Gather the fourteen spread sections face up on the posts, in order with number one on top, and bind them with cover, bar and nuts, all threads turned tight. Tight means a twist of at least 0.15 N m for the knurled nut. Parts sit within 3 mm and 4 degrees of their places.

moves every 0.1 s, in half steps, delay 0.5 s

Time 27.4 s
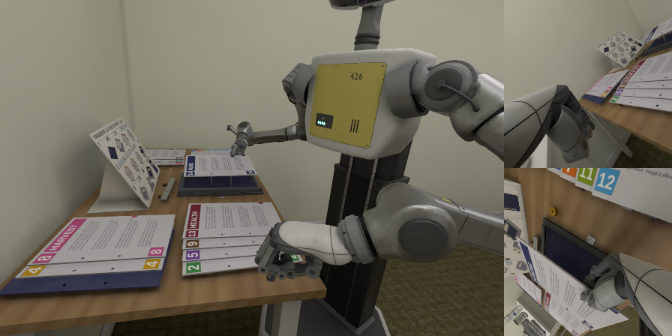C518 R478578538495496400480598497000t518549633i525564634m509562634r489547560e570545567 L511574337464593510589537474000t522452587i519449634m506453580r489457572e637545318

R501524498519502489500m497482490
R501526498520502488500
R501526498520502488500
R501526498521502486500t506527485i498488495m496484491
R501520498521502489500t502510496i499496499m498495498
R500514500523502493500t500499500i500501500m499500500
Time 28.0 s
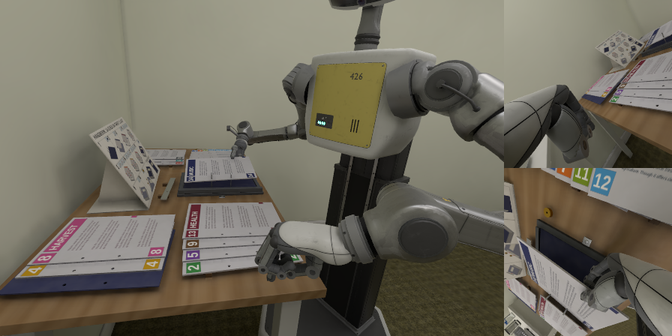C518 R478581538494503400484599504000t518549633i525564634m509562634r489547560e570544568 L511574337464593510589537474000t522452587i519449634m506453580r489457572e637545318

R500506500525502494500t500499500m500500499e497480513
R500500500526502495500t500499500i500501500m501500499
R499500502525502497500t500499500i500501500
R498500503525502497500t500497500i500503500m500501500
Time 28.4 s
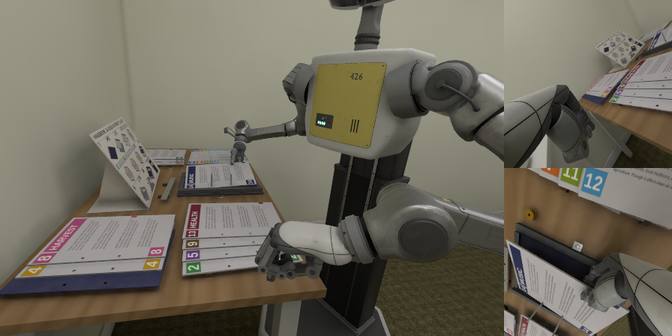C518 R478588538494518402494598518000t518549632i525564634m510562634r489547560e569540571 L511574337464593510589537474000t522452587i519449634m506453580r489457572e637545318

R498502503525500497500t498490500i500508500m500505500r500499503
R499502504525500497500t498487501i500509501m499507500r500497506e489492507
R499502504525500497500t498489501m496506500r500497507e491508498
R498502503525500497500i500502501m496504500r500498507
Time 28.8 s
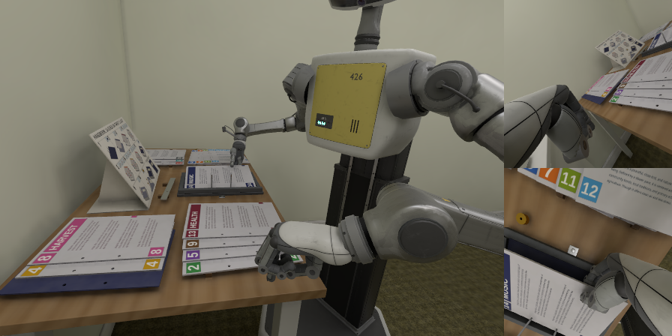C518 R478591538493538408499592538003t518547633i526566635m510565635r489547560e568535574 L511574337464593510589537474000t522452587i519449634m506453580r489457572e637545318

R499504504522500497500t499497501i500499500m497503500
R499502504520500498500i500498500m498500500r500500503
R498502509517500498500t500499500i500498500
R497500513514500498500i500497500m499500500e491494505
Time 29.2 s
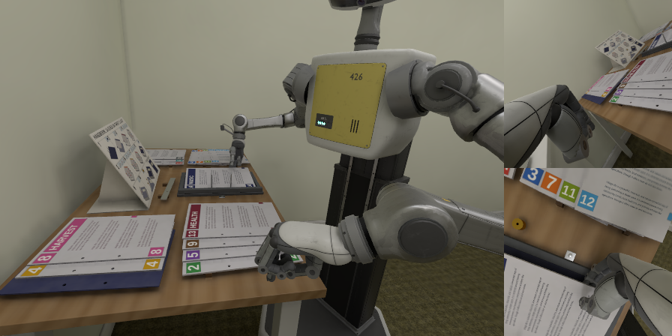C518 R477592539494553415501585553018t517538633i526573635m510571635r489545563e566531576 L511574337464593510589537474000t522452587i519449634m506453580r489457572e637545318

R497490513511500499500i500497500e493498502
R497476513511500499500e494500501
R497454510511500499500m501498500e498498503
R495436504508502499500i500499500m502497500e490484510
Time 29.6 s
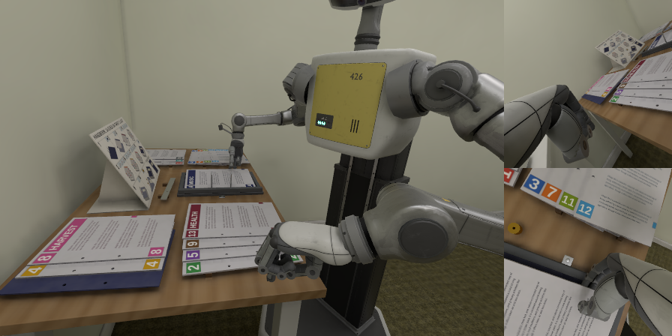C518 R477593540495568427503573568027t515531635i526574636m506574635r489543571e563529578 L511574337464593510589537474000t522452587i519449634m506453580r489457572e637545318

R489426481503504500500m502497500e479480514
R484428459497506500500
R480448451494508501500
R480470454493506499500
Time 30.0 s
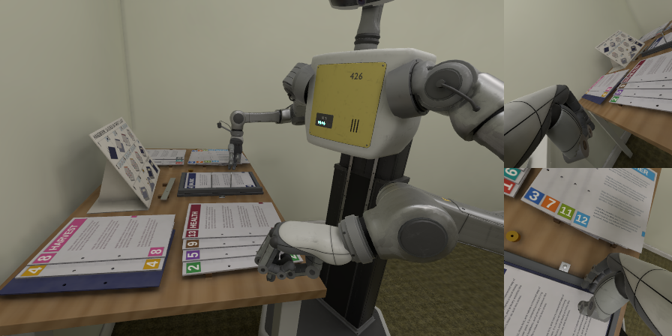C518 R476590544496574433504567574025t515531634i526571636m505574635r489543571e561528579 L511574337464593510589537474000t522452587i519449634m506453580r489457572e637545318

R488486473
hold
R503498500499500502500
hold
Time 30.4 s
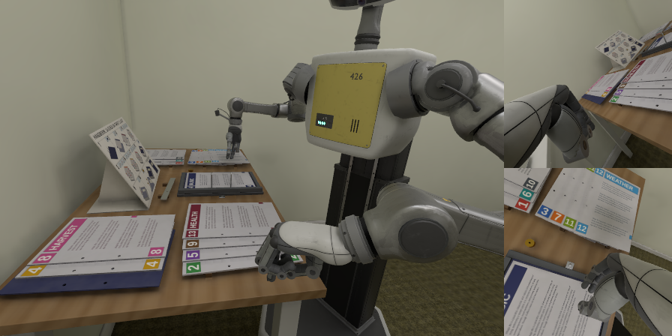C518 R473575538493576435507566575023t515531634i526570636m507571635r489543571e557525581 L511574337464593510589537474000t522452587i519449634m506453580r489457572e637545318

hold
hold
hold
hold
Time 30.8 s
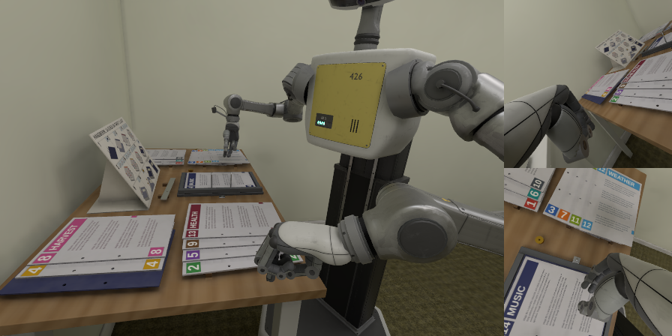C518 R470573534492574433509567573023t515531634i526570636m507570635r489543571e552526582 L510574337464593510589537474000t522452587i519449634m506453580r489457572e637545318

B499500501
B492501509
B479502524
B465502540
B453501553
B445501562
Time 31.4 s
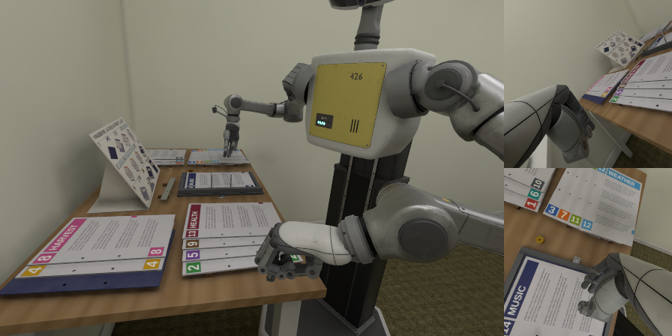C518 R471573534491574433508568573023t515531634i526570636m507570635r489543571e552526581 L511574337464593510589537474000t522452587i519449634m506453580r489457572e637545318

B442502566
B444502565
B449501559
B459501548
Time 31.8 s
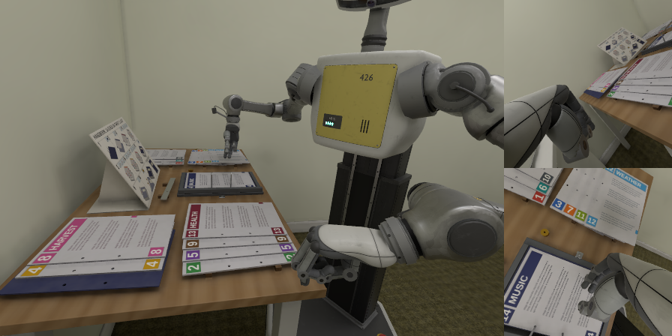C518 R473573529497574433502568574023t515531634i526570636m507570635r489543571e551526583 L530574337464593507591537482000t522452587i519449634m506453580r489457572e654545326

B472501533
B486501516
hold
hold
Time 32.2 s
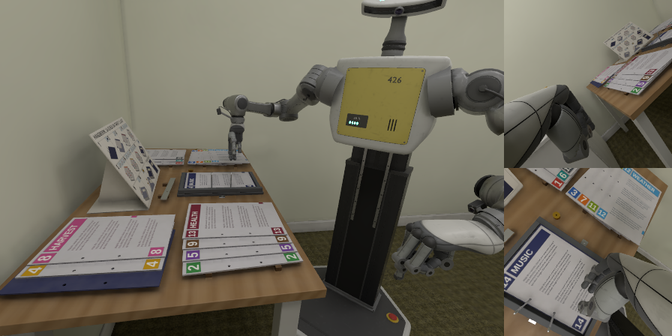C518 R480573520510574433487568573023t515531634i526570636m507570635r489543571e546526588 L574574343462593500593538500000t522452587i519449634m506453580r489457572e696545356

hold
hold
hold
hold
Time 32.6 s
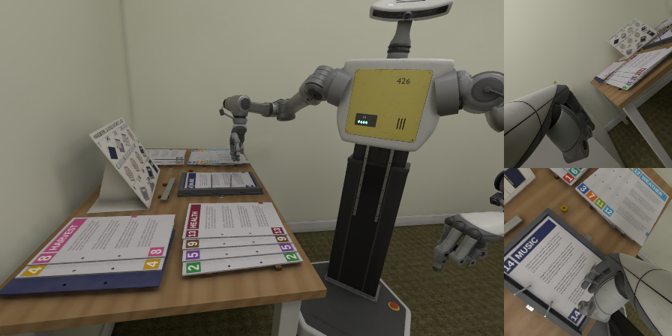C518 R484573518516574434481568571023t515531634i526570636m507570635r489543571e542526591 L592574348462593496592538508000t522452587i519449634m506453580r489457572e716545376

hold
R504498475
R506498447498502499500
R509498423497504498500
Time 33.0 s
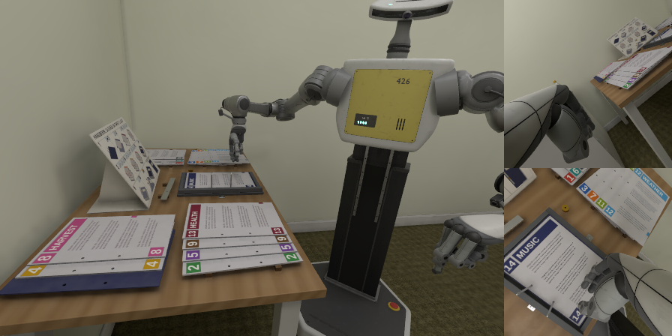C518 R483573517516574434482568571023t515531634i526570636m507570635r489543571e542526591 L591574348463593497592537508000t522452587i519449634m506453580r489457572e716545375

R512500410
R512502403497502498500
R513502401496504499500e429540445
R511504402496504499500e422522447
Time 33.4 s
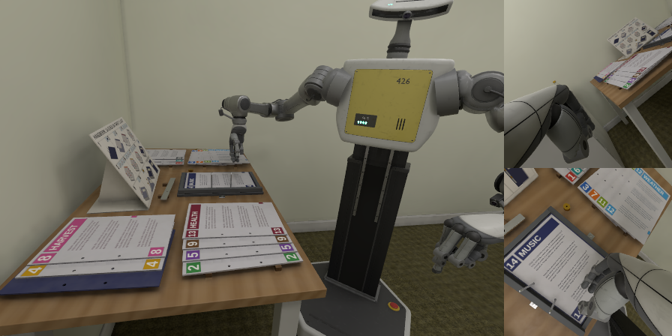C518 R484573513516574434482568571023t515531634i526570636m507570635r489543571e541526590 L591574348463593497592537508000t522452587i519449634m506453580r489457572e716545375

R512508403494504498500e418502446
R511512405495504496500
R510518406497504498500
R509532413496504499500
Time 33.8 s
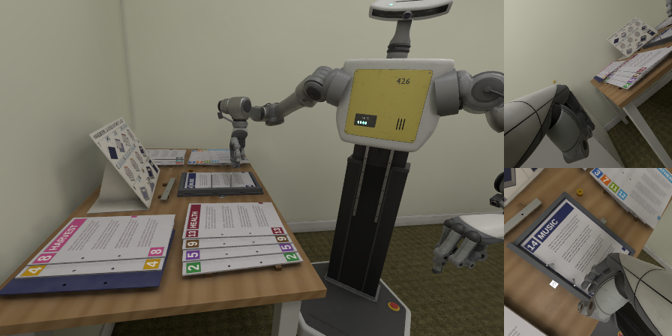C518 R486573493515572432485569570023t515531634i526570636m507570635r489543571e527532583 L591574348463593497592537508000t522452587i519449634m506453580r489457572e716545375

R508542425496504499500
R507546449
R505544474
R505526491
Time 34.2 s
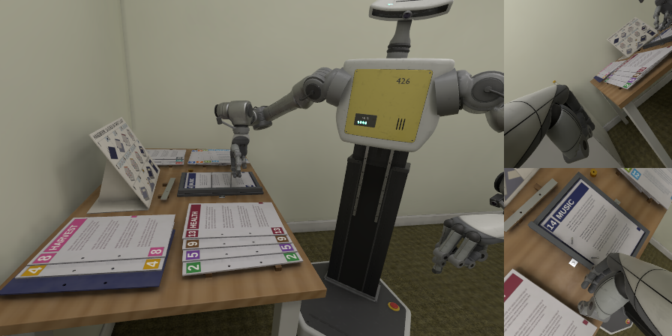C518 R488575474514570430488571569023t515531634i526570636m507570635r489543571e510536570 L591574348463593497592537508000t522452587i519449634m506453580r489457572e716545375

hold
R500500503
hold
hold
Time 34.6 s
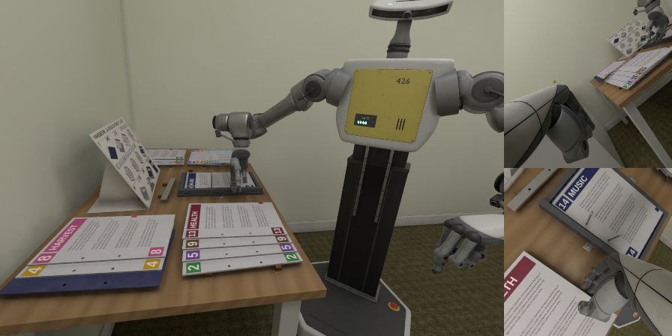C518 R489585457512569428490573568023t515531634i526570636m507570635r489543571e503545557 L591574348463593497592537508000t522452587i519449634m506453580r489457572e716545375

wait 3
R502516501e511514499
R501534498
R502540497
R501538496
R504526488
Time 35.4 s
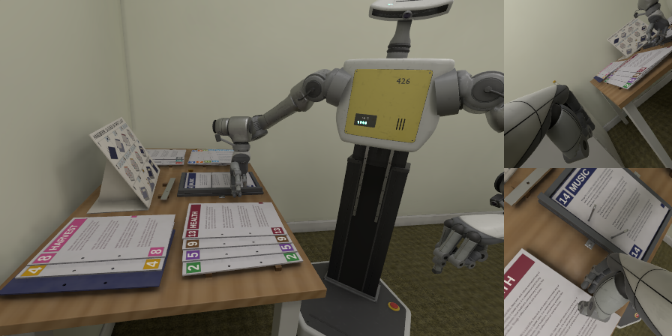C518 R489588456512569428490573568023t515531634i526570636m507570635r489543571e504547556 L591574348463593497592537508000t522452587i519449634m506453580r489457572e716545375

R504512478
R505504474500502500500
R505500471t500501500i500497500m500500501
R507494475497500500500t501504500i500494500m500497501
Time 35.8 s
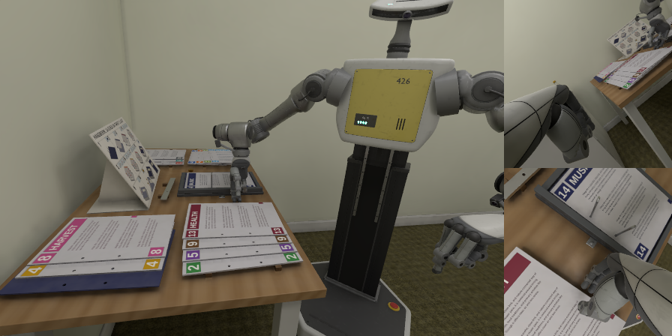C518 R489594455512569428490573568023t515531634i526570636m507570635r489543571e506550555 L591574348463593497592537508000t522452587i519449634m506453580r489457572e716545375

R505486481494500501500i500494500m500497501
R503474490493500499500t501504500i500499499m500495500
R501468498491500498500t501503500i500500499m500495500
R503468500491500498500t501503501m500495500e505500506
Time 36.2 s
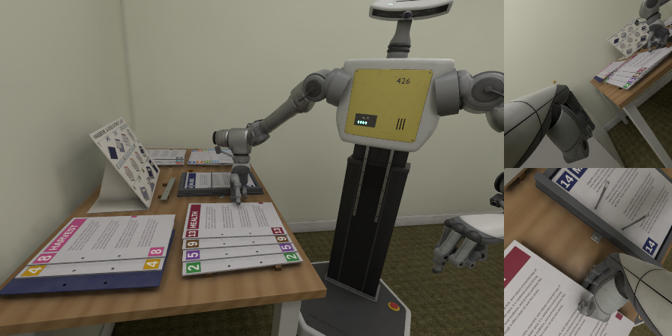C518 R490597451512569428490573568022t515531634i526570636m507568634r489543571e506553552 L591574348463593497592537508000t522452587i519449634m506453580r489457572e716545375

R502468497491500498500t501503500i500501500m500500499
R502468497493500499500t501504500
R501468496493500499500t501505500m500501499
R501468496493500499500
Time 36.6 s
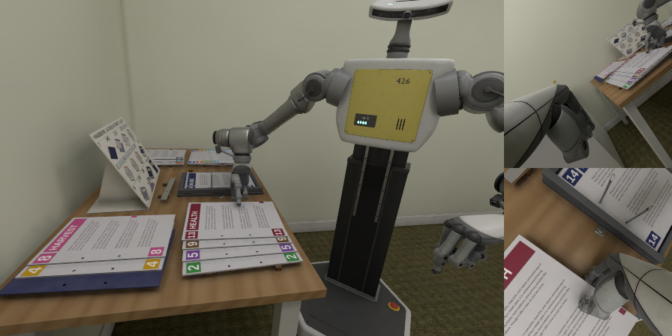C518 R490595447512566426491575566014t516535634i526565636m507565635r489543571e504554549 L591574348463593497592537508000t522452587i519449634m506453580r489457572e716545375

R504468495492500501500t501504500
R504468495492500501500t500502500
R503470492491500498500t501509497i499496499m499494498r500500499
R502470491491500498500t502523489i498489496m499488494r500500497
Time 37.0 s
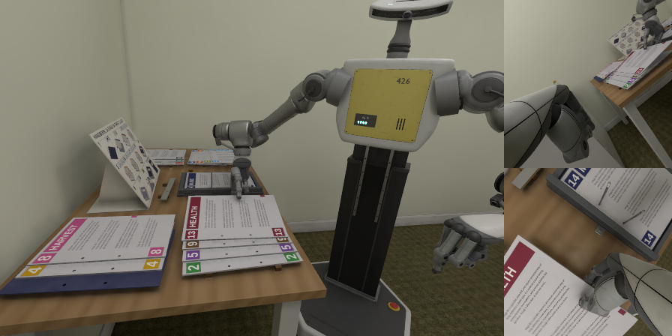C518 R491588446513562422491579561010t517539634i526567635m507564636r489543571e505553550 L591574348463593497592537508000t522452587i519449634m506453580r489457572e716545375

R503470490491500498500t504534480i497482493m499482490r500500497
R503470490491500498500t504534479i497483493m499480489r500500497e497506490
R503470490493500499500t504533480i497483493r500500497e499508489
R504470488493500499500t504532481r500500497e496504489
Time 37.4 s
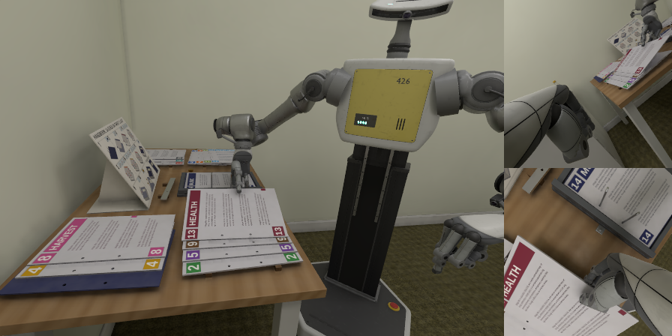C518 R491582445512558419491581557006t517544634i526567635m507565636r489543571e504552550 L591574348463593497592537508000t522452587i519449634m506453580r489457572e716545375

R504470488491500498500t503532480i498482492m505483491r500500497
R503468492491500498500t503532480i498481492r500501497
R501464498493500499500t503532481r500501497
R500454510493500499500t502532481
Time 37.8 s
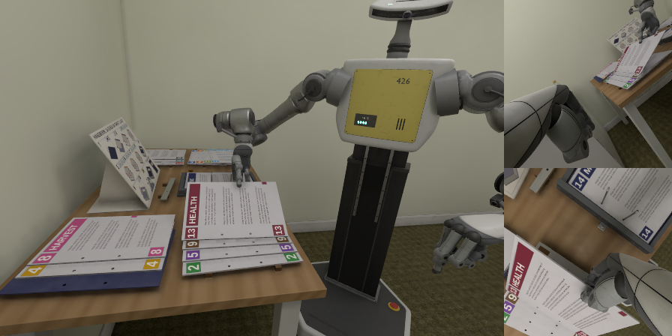C518 R491575442513552416492585552000t519549632i525563634m506563634r489543568e503552549 L591574348463593497592537508000t522452587i519449634m506453580r489457572e716545375

R495444526493500499500t502532481i499480492r500501498
R487446556490500500500t502532481m504486492e523484548
R480456581487502500500t501533480r500501499e556490571
R476470596484502501500t501533480r499501499e581498581
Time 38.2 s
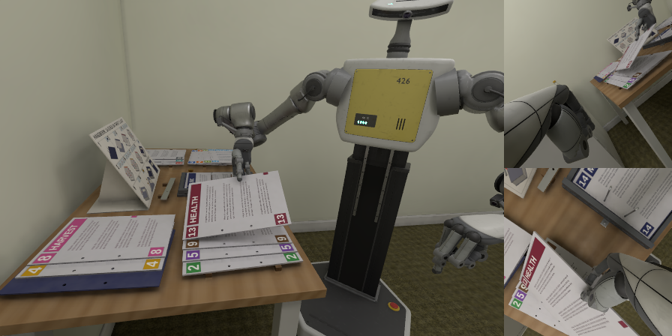C518 R491568439513547413493588547000t519549632i523565634m501560634r489544564e502553548 L591574348463593497592537508000t522452587i519449634m506453580r489457572e716545376

R474482602482500501500t501533480
R473494603482500501500t500533480
R473500603482502501500t500533480
R474504602482502501500t500533480
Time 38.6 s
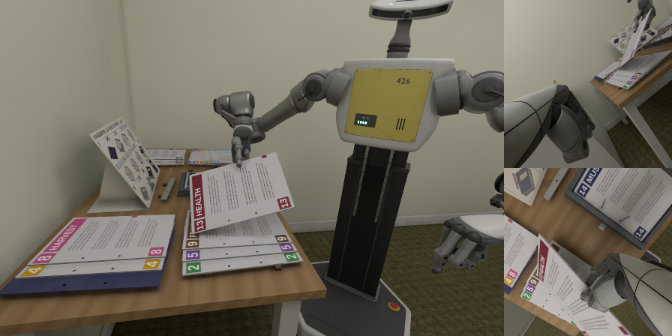C518 R490557445513543411493590542000t518549632i523565634m502559633r489545561e503549553 L591574347463593497592537508000t522452587i519449634m506453580r489457572e716545376

R474508604482500501500t500533480
R474512604482498501500t499533480
R474516604483498502500t499533481m502486493e564512509
R476518603483498502500t499533481
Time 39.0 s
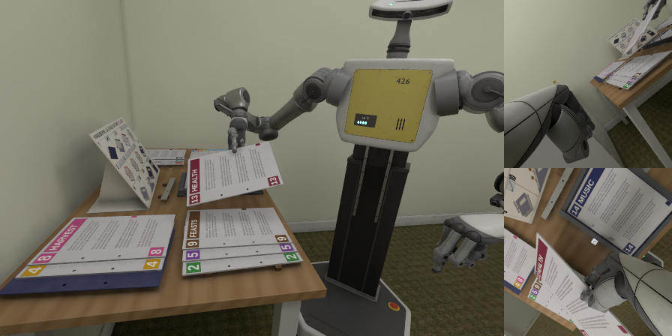C518 R484552467513532406493595532000t518549632i523565634m504559633r488546560e522548570 L591574348463593497592537508000t522452587i519449634m506453580r489457572e716545375

R477520601483498502500t499533481m501487493
R477522601484498501500t499533480
R477524601484498501500t499534480
R477528601486496502500t499534480
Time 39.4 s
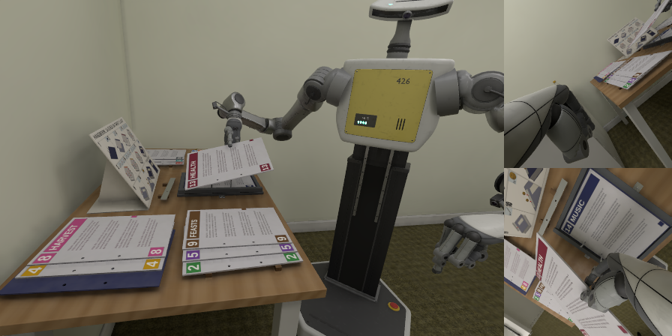C518 R478554489513520403493598519000t518549632i523565634m504559633r488546560e541549577 L591574348463593497592537508000t522452587i519449634m506453580r489457572e716545375

R478530600486496502500t499534480
R478534597487496500500t499534480e486476515
R479538595489498501500t499534480e478472516
R481544592490498503500t499533480e472472513
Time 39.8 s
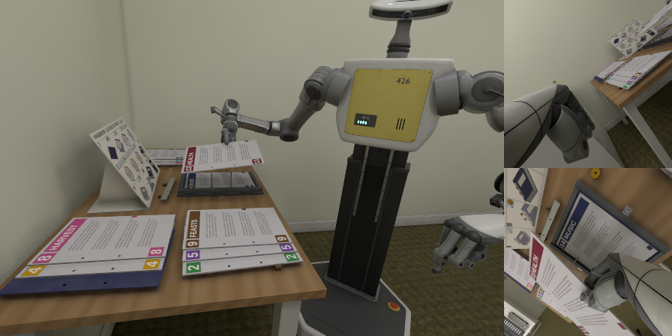C518 R474557508514510402491599509000t518548633i524563634m509561634r488546560e549550579 L591574348463593497592537508000t522452587i519449634m506453580r489457572e716545375

R485550585492498501500t498533480e465474509
R490552561t498534480i498482492
R495546536499500502500t498534480
R501528516t498534480
